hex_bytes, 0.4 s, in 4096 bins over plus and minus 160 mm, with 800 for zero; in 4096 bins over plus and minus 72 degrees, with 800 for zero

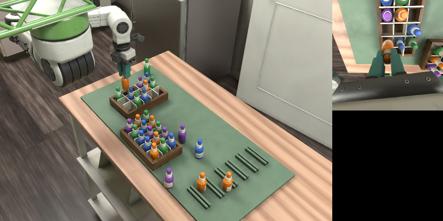R -166 830 1134, 0 100 -1, 77 0 -64, 19. Base. Camera 992, 0 67 74, 100 0 0

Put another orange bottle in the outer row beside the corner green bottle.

8057FFA0D807807801FEB800800800
